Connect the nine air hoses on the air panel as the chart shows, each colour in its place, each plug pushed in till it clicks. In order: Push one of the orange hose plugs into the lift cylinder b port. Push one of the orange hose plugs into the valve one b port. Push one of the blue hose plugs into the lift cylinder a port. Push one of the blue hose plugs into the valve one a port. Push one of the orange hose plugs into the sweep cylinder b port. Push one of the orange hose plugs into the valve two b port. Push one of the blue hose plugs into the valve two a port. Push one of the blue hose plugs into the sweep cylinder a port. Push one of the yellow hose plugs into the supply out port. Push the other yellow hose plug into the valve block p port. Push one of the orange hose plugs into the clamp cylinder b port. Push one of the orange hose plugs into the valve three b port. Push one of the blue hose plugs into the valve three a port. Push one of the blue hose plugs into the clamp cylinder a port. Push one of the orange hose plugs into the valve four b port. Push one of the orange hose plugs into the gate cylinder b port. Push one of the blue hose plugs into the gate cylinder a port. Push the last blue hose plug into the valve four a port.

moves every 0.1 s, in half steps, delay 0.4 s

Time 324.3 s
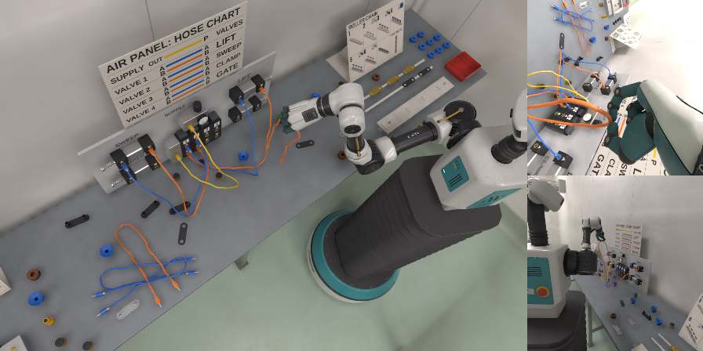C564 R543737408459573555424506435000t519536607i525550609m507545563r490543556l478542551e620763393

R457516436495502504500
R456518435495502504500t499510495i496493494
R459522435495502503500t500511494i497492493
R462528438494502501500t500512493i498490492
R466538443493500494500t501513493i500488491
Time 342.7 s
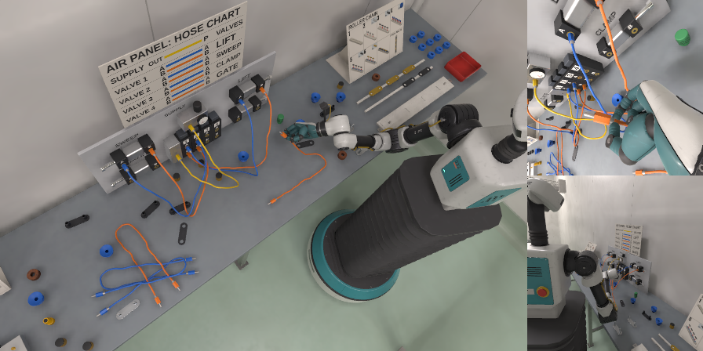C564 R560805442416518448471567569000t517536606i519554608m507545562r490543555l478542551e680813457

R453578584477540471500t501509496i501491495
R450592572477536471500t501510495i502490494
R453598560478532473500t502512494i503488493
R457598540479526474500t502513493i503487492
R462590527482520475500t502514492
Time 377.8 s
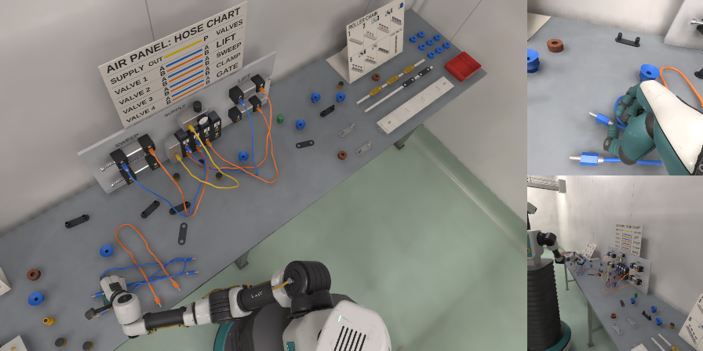C564 R397855290460590484463500593005t518532606i518562608m506543574r490540566l479539559e506803276

R505528502
R502520499
R501510497
hold
Ri500500502
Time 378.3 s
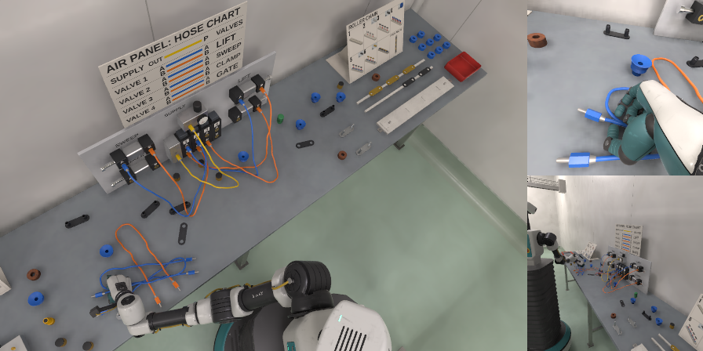C564 R400862292458590487471500596005t518532606i518562608m506543574r490540566l479539559e507804276

hold
Ri500501503
Rt500505500i500497502
hold
Ri499501501
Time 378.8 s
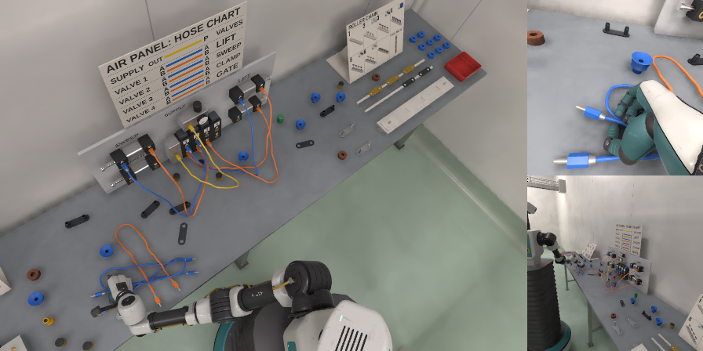C564 R400863293458590488471500596005t518532606i518561606m506543574r490540566l479539559e506803276

hold
hold
Rt500496500
Rt500500499i500498501m500500499r500500499
Rt500502500i500498502m500501500r499500500
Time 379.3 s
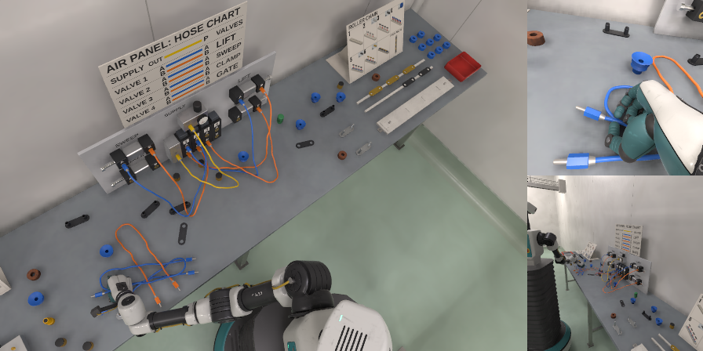C564 R400863293458590488471500596000t518537606i518560606m506543574r490540566l479539559e506803276

Ri500497502m500501500r499500500
Ri499503502m500500501r500500501
Rt499502501
hold
Rt500503500
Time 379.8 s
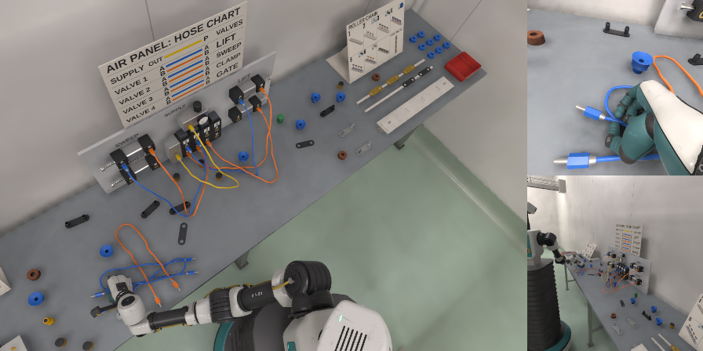C564 R400863293458590488471500596000t518538606i519558606m506544574r490540566l478539559e506803276

Rt500504500
hold
Rt500504500
Rt500504500
Rt500501500
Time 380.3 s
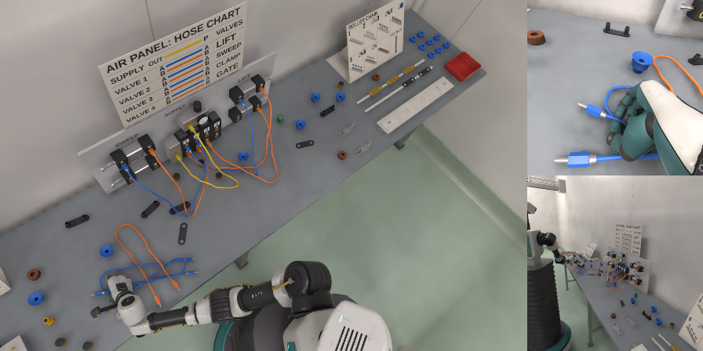C564 R400863292458590488471500596000t517541607i518560606m506544575r490540566l478539559e506803276

Rt501504497i500497500m500500498r500500499
Rt502509493i501492497m500500497r500500497l501501498
R502502499t502513491i502488495
R504496498m500500497r500500497l501501497
R504488498m500500497r500500497
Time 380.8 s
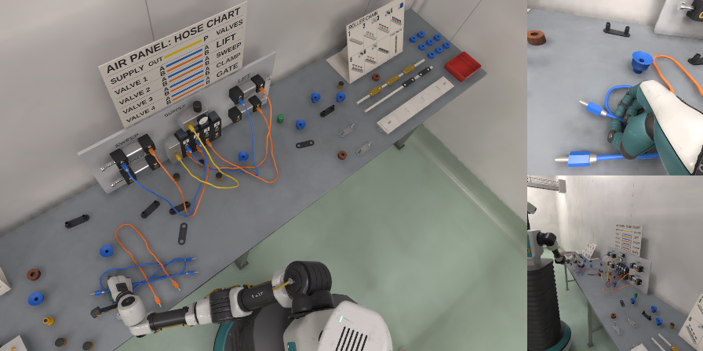C564 R400863292458590488471500596000t517543607i518560606m506544575r490540566l478539559e506803276

R498484496i502490496m500500497r500500497l500500498
R494480496i502489495m500500497r500500497l500500498
R490484494m500500497r500500497l500500498
R490492494m500500497l500501498
R490498494m500500497r500501497l500501498
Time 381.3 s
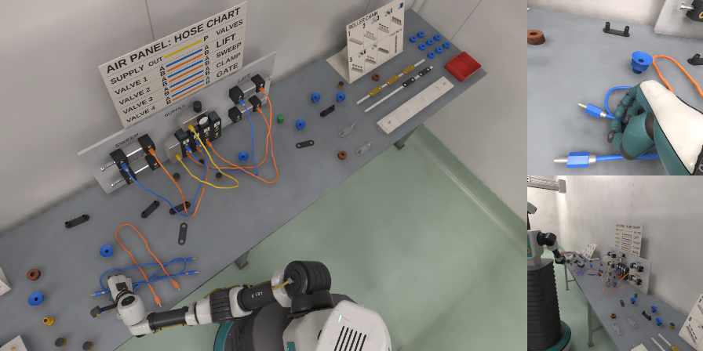C564 R399862292458590488471500596000t517543607i519559606m506544569r490540561l479540555e506803276

R494500496m500500497l500501498
Rl500501498
Rm500501498r500501499
hold
Rr499501499
